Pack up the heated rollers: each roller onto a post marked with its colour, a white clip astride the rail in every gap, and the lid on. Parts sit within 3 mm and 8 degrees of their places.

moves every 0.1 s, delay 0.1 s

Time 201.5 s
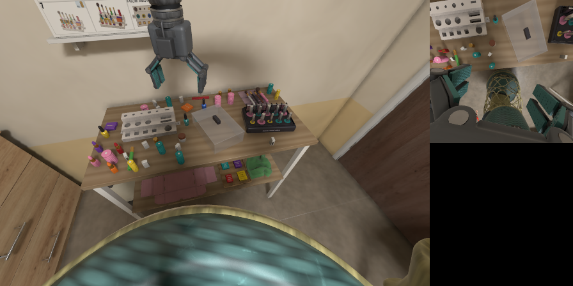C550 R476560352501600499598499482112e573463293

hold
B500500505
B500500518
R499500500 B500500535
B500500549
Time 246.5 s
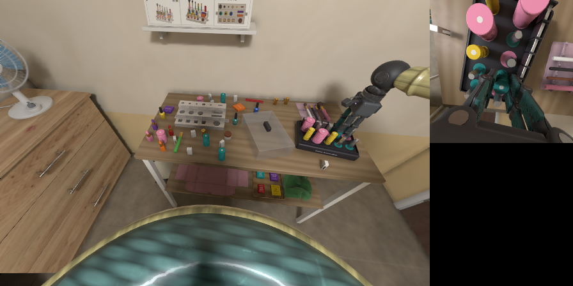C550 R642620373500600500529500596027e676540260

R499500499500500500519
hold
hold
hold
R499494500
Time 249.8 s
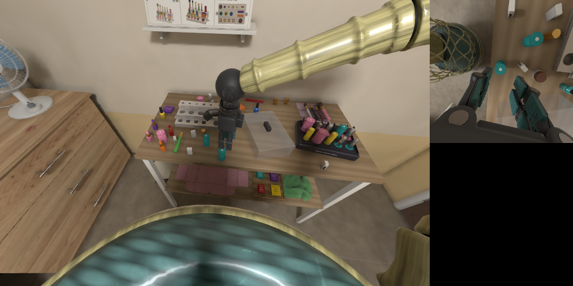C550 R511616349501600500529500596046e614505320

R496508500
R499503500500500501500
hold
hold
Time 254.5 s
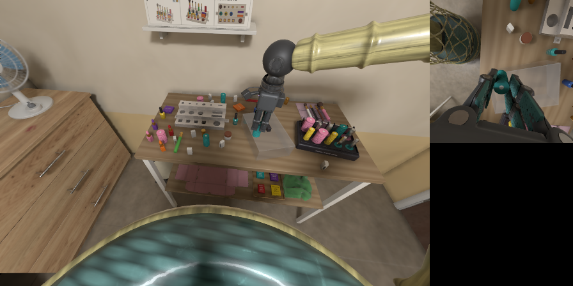C550 R545602359499600500529501596026e643510298

R552501515e526515476
R552501515e524515477
R552501515e522515478
R552500515e520515480
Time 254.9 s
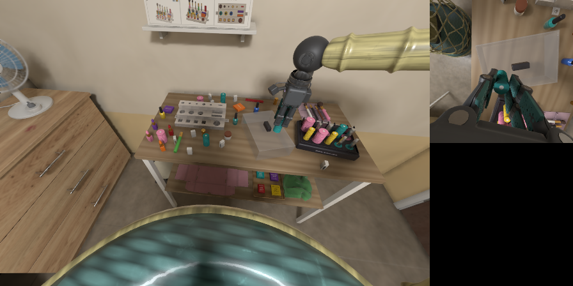C550 R568602365499600500529501596026e655517287

R552501515e518514481
R551501515e515513483
R551501515e514513484
R552501515e512513486
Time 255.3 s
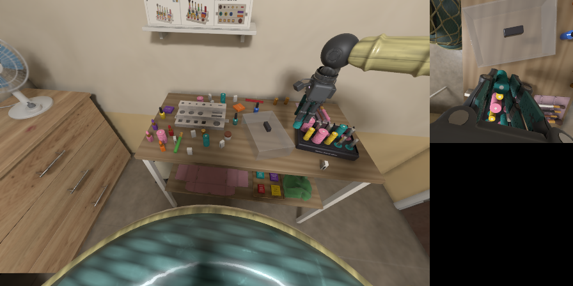C550 R590602372499600500529501596026e663523278

R550501514e510511487
R546501513e508510490
R537502511
R528504508
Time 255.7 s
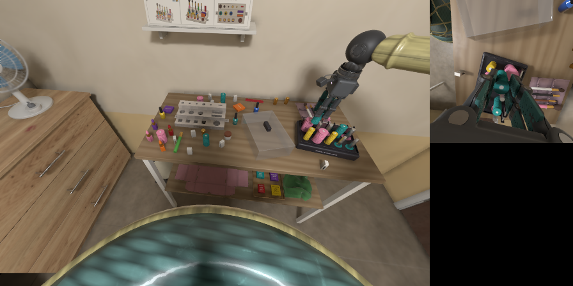C550 R611602377499600500529501596026e668528272

R517505505
R507504502
R501502501
hold
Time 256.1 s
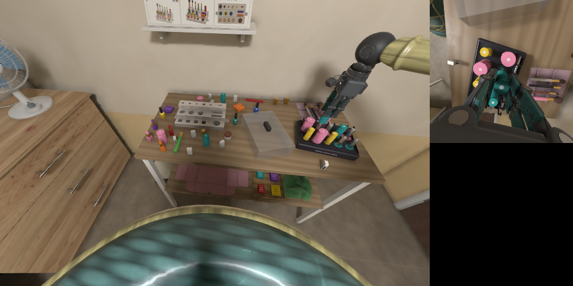C550 R620604380500600500529501596026e669530271

hold
hold
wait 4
R499505500
R499510500501500499500
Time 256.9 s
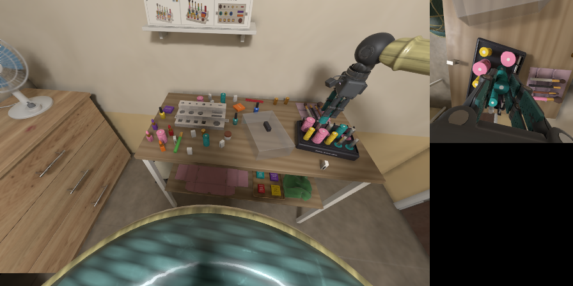C550 R620604380500600500529500596026e669530271

R500512500
R500513499
R499520499e502508503
R499527500e503512504
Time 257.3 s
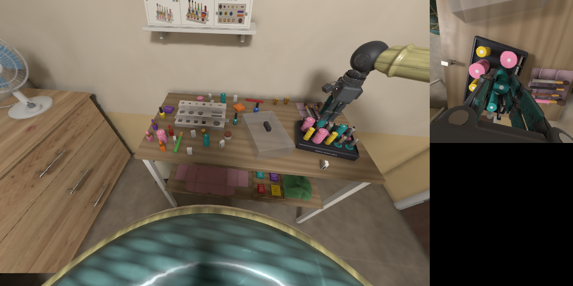C550 R620610380501600501529499596026e669531272

R499526500
R499520499
R499510499
hold
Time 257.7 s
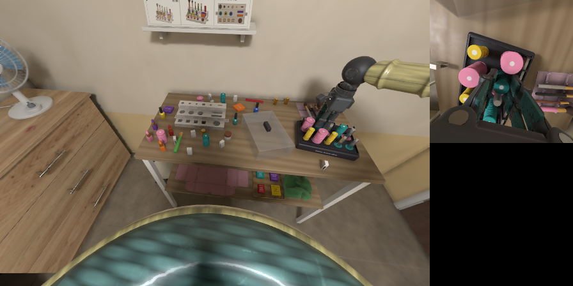C550 R620620380501600501529499596027e670535274

hold
R499500500500500500513
hold
hold
hold
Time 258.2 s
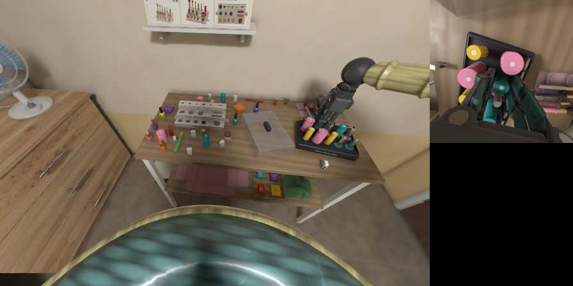C550 R620621380501600501529499596040e670535274

R499493500
R497483499
R485479498500499500500
R466484497e493491509
